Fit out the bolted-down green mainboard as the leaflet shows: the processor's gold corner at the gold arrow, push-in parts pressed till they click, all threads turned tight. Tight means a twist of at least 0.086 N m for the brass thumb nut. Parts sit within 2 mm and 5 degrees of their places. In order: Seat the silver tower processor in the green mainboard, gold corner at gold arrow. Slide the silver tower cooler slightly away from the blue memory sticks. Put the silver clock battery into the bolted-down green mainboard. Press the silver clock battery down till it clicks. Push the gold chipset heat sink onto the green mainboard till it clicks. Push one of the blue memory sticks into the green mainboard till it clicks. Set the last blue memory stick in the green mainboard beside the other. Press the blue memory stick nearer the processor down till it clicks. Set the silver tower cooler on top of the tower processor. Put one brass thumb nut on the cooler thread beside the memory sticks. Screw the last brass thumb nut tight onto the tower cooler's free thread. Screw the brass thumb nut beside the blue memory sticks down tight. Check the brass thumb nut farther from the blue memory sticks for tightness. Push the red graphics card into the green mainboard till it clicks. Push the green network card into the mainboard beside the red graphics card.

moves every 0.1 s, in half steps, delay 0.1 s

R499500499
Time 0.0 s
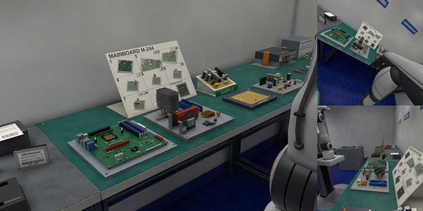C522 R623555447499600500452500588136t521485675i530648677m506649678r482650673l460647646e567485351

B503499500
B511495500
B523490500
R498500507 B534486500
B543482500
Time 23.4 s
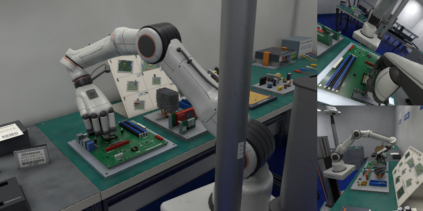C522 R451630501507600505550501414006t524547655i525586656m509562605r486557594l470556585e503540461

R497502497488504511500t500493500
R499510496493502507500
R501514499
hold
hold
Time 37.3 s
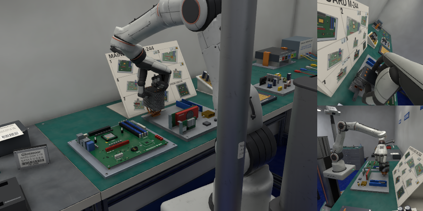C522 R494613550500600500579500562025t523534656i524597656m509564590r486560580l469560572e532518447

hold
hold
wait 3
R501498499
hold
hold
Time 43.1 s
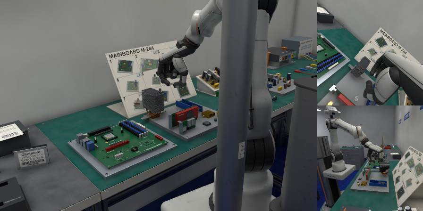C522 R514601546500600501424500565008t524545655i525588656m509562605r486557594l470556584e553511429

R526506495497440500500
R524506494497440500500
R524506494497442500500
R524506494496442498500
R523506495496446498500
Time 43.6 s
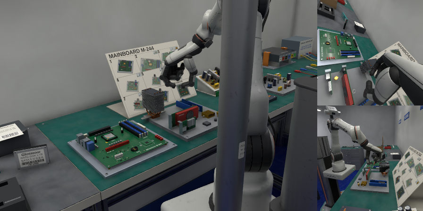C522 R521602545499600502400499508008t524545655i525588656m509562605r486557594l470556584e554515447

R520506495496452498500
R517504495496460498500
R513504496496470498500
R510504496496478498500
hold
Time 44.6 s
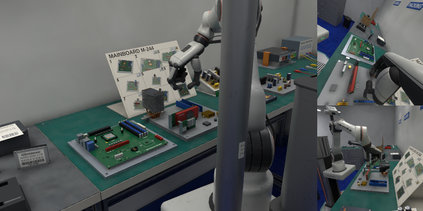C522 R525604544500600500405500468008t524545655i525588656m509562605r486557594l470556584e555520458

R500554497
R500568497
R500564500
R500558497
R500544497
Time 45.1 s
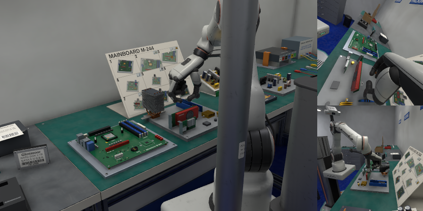C522 R525621544500600499405500468008t524545655i525588656m509562605r486557594l470556584e555522463

R500520497
hold
R501498499
hold
hold
hold
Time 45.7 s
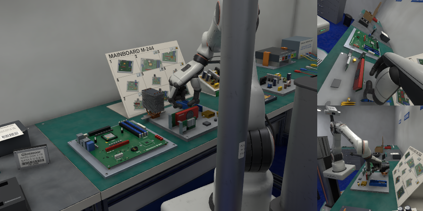C522 R525623544500600500405500468008t524545655i525588656m509562605r486557594l470556584e555522463

R500500497
R500506497
R500510497
R500510497
R500508500
R500508500
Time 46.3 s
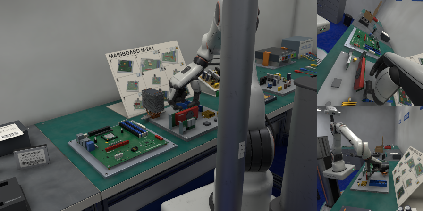C522 R525626544500600500405500468008t524545655i525588656m509562605r486557594l470556584e555523464

R501510499
R500510497
R500508497
R500508497
R501510499
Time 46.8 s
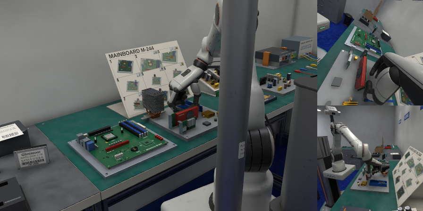C522 R525629544500600500405500468008t524545655i525588656m509562605r486557594l470556584e555523465

R501510499
R501510499
R500510497
R500510497
R500510497
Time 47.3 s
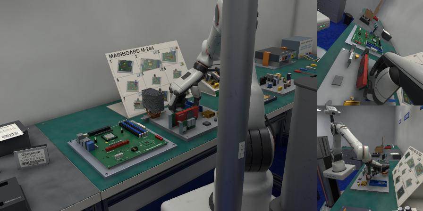C522 R525632544500600500405500468008t524545655i525588656m509562605r486557594l470556584e555524466

R500510497
R500508500
R500508500
R501506499
R500504497
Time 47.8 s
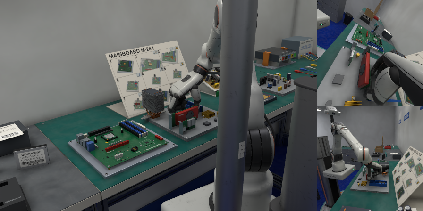C522 R525635544500600500405500468008t524545655i525588656m509562605r486557594l470556584e555525467

hold
hold
hold
Ri500500501
hold
Ri499500501
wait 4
R499502499
hold
Ri499501501
Ri499502501
hold
hold
hold
R501500499500500503500
R501502499i499502502
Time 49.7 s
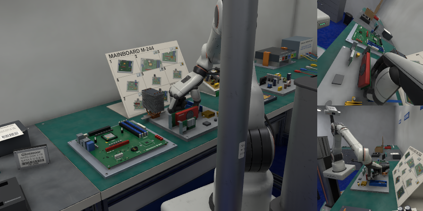C522 R525635544499600499405499468008t524546655i525588656m509562605r486557594l470556584e555525468

hold
hold
Ri499502501
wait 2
Rt500505500i500496501
hold
R501500499i501495500
Rt500503500i501495500
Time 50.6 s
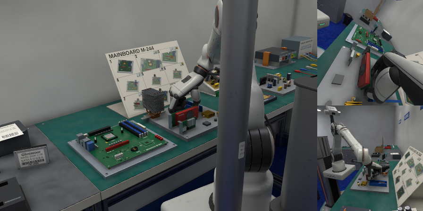C522 R525635544498600499405498468002t524550655i525584657m509562605r486557594l470556584e555525468

Rt500498500i500499500
Rt500501498i500498499m500500498r500501498l500500498
Rt500502498i500498498m500499495r500500496l501500496
Rt500504499i500496499r500500496
R500500497m500500495r500500496l501501496
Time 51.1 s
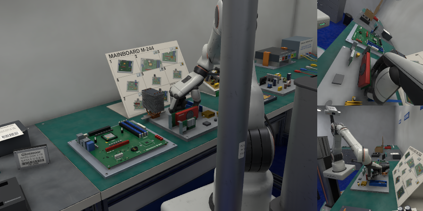C522 R525635544498600499405498468002t524549654i526583656m509561601r486557590l470556581e555525468

Rm500500495r500500496l501501496
Rt501504498r500501496
Rm500500496r500501496l500501497
Rm500501496r500501496l500501497
hold
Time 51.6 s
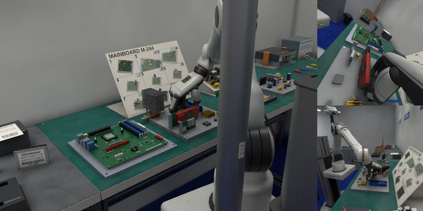C522 R525635544498600499405498468002t525549655i526582657m509562594r486558584l470557576e555525468

Rm500501497r499502498l500501498
hold
hold
R501486499
R501470499
R500446497
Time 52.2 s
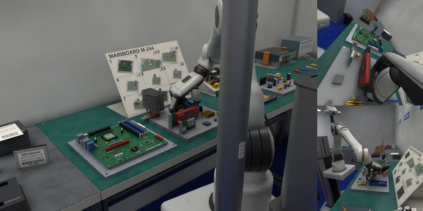C522 R525634544498600499405498468002t525549655i525583657m509563591r486559582l469559574e555524467

R499428496t500503499i501498498m500500501l501500501
R492414488t500502499m500500503r500500501l501499502
R483412475r500500502
R464434452t500503499i500497499
R451462431
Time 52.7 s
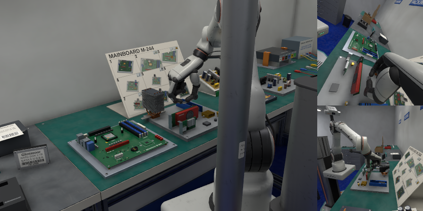C522 R522613540498600500405499468002t525549655i526583656m509563594r486559584l470558576e554518455

R441484421t500504499i500496499m500500499r500501499l500500499
R440498417m500500498r500501498l500501499
R439506415t500504498
R440506417m500501499r500500498l501501499
R439504415500500500500
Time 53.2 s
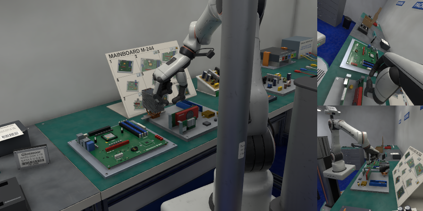C522 R508611521499600500405499468002t524549655i525582657m509563592r486560583l469558575e551513440

R440504417
R438504418
R438504418
R440504417
R440510417499502501500
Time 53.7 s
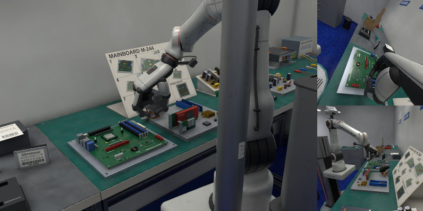C522 R489613496500600500405500468003t524549655i525583657m509563592r486560582l470559574e554510420

R445526425
R455542439
R471556459
R487560480
R496554493
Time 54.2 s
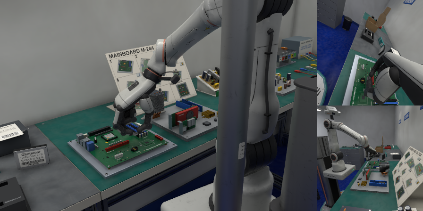C522 R478623479501600500405501469003t524549655i525583657m509563592r486560582l470559574e554510418

R499542499
R501524501
hold
R503498500t500503499
R501498499t500502499i501497498m500499501r500500501l500499501
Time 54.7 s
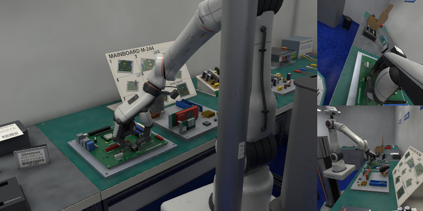C522 R477631479500600500405500469003t524549655i525583657m509563592r486560582l470559574e553510421

Rm500499503r500499502l500499502
Rr500499503l501499503
Rm500500503
hold
hold
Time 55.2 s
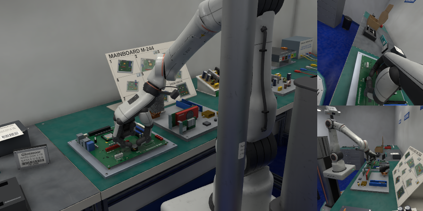C522 R477630479500600500405500469002t524549655i526582656m509562596r486559585l470557577e553510421

hold
hold
R501498501
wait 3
R500506503
R500510503500500503500
R500512503
R501508501
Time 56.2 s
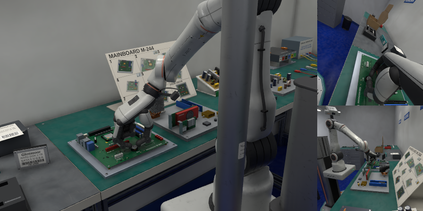C522 R477632479499600500405499469002t524549655i526582656m509563596r486559585l470557577e552510422

R501504499
hold
hold
Rt501504499i500498500
Rm500500499
Ri500497499r500500499l500500499
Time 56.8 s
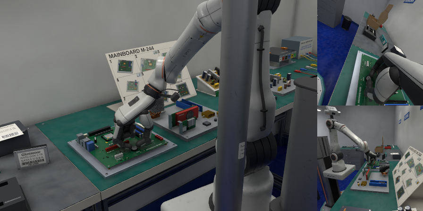C522 R477632480499600500405499469002t524549655i526582656m509563596r486559585l470557577e552510422

Rm500500497r499501498
Rr499501497l500501498
R500500500t501505498m500501497
hold
hold
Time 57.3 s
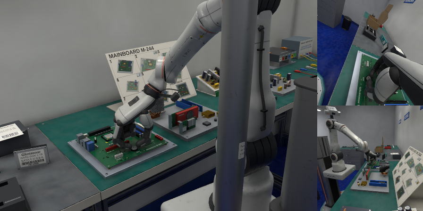C522 R477632480499600500405499469003t524549655i526582656m509564592r485560582l469558575e552510423

hold
Rt500504498l500500499
Rt500502499i500499499
Rt500499500i500501500l500500501
Rl500500501
Rt500497500i500502500
R503498500t500497500i499503500
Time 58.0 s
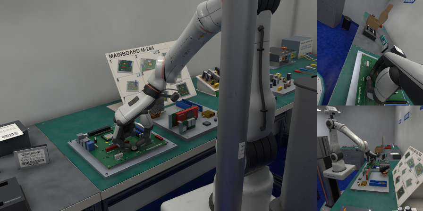C522 R477633480499600500405499469003t524548655i526583656m509564592r485560582l468558575e552510423

Rt500495500i499505500l501500500
Rt500497500m500499502r500499502l501499501
Rt500499500m500499507r500500504l502498504
Ri500501501m499500509r500500505l501499504
Rm499500508r500500505
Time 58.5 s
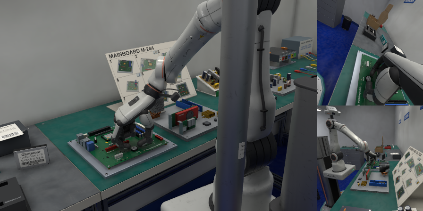C522 R477632480499600500405499469010t524544655i525588656m509562597r485559585l469557578e552510422

Rm500500503l500500502
R501496499m500500503r500500503l500500502
R501494499m500500503r500500503l500500502
R501492499l501500502
Rm500500502r500499502l501500502
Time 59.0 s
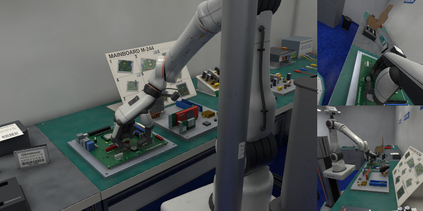C522 R477632479499600500405499469010t524544655i525589657m509562604r486559591l469557581e552510422

hold
Rr500499501l500499502
Rm500500501r500499502
Rt500502500i500498500l501499501
Rt500505500i500495500
R503498497i500495500
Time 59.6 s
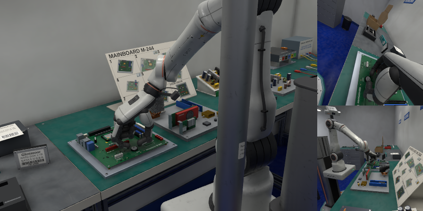C522 R477631479499600500405499469008t524545655i525588657m509562605r486557594l469556584e552510422

Rt500504500i500494500
Rt500503500i501494500
hold
Rt500503500
Rt500499500i500499499
